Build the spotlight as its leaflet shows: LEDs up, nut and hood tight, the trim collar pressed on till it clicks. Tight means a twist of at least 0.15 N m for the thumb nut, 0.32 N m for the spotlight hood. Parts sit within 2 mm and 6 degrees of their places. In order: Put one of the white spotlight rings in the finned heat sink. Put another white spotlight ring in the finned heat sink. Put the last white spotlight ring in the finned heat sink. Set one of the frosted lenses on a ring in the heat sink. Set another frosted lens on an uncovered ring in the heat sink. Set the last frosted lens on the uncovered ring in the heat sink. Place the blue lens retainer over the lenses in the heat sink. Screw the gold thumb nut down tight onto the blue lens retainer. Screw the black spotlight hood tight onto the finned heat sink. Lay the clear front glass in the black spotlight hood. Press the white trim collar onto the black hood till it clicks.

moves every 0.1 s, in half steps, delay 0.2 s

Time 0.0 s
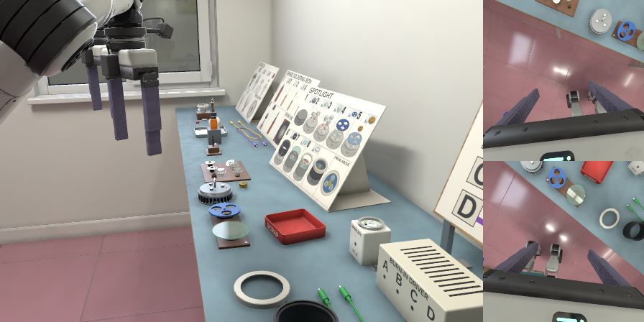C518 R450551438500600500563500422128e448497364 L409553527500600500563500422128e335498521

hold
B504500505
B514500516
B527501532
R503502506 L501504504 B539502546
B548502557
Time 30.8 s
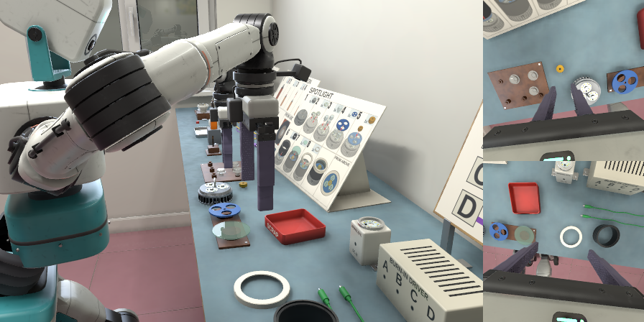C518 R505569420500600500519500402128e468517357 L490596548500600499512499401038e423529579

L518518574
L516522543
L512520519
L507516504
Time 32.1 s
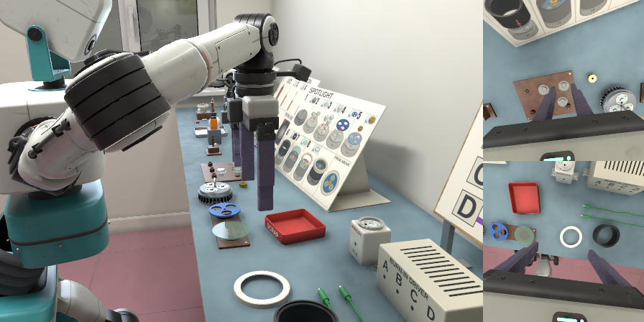C518 R505569420500600500519500402128e468517357 L495604562500600500512500401038e423535581

L500514500
L500510500
hold
hold
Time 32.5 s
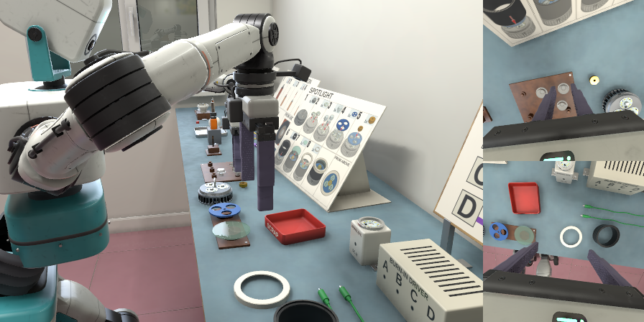C518 R505569420500600500519500402128e468517357 L495607562500600500512500401038e423536581

L499500499500500500480
hold
hold
hold
hold
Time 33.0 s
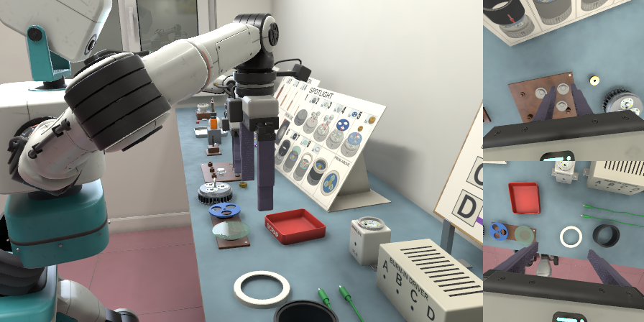C518 R505569420500600500519500402128e468517357 L495607562500600500512500401024e423536582

hold
hold
L500500500500500500493
L500500500500500500504
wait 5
L500486500
L500470500
L497446491e497470494
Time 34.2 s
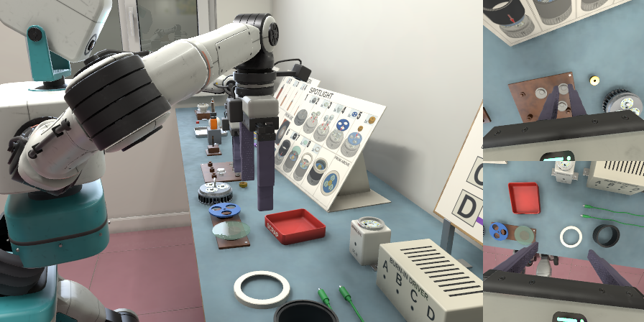C518 R505569421500600500519500402128e468517357 L495606562500600500512500401023e423536581

L494428476e499460490
L486430447
L478446422
L471468403
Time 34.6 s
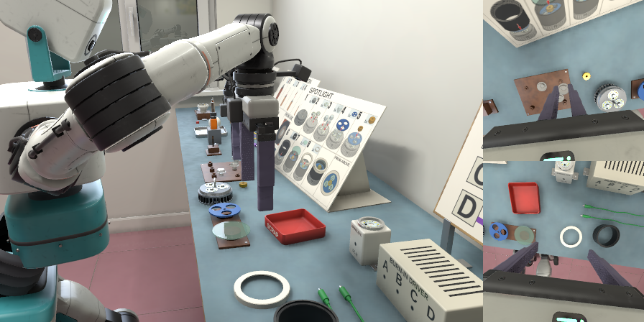C518 R505569420500600500519500402128e468517357 L493591553501600500512500401023e422529580

L467488393
L470498390
L473504399e522482471
L481510425e519490476
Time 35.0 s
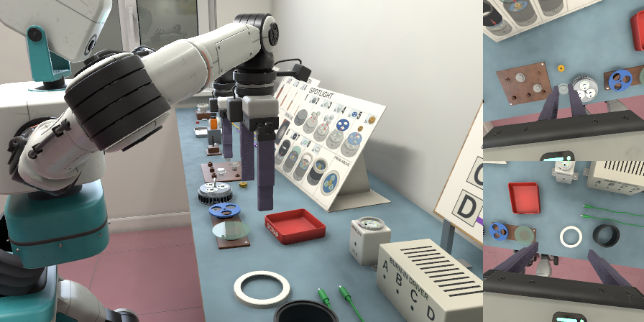C518 R505569420500600500519500402128e468517357 L487588533500600501512501401023e425525576

L491516453e516502485
L499520479
L503516494
L504510499
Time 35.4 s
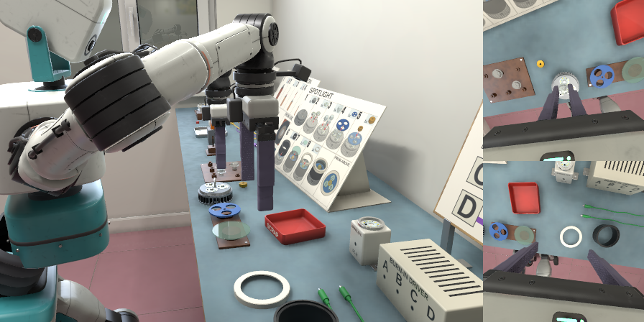C518 R505569420500600500519500402128e468517357 L484592521500600500512500401023e429524572

L503506500
hold
hold
hold
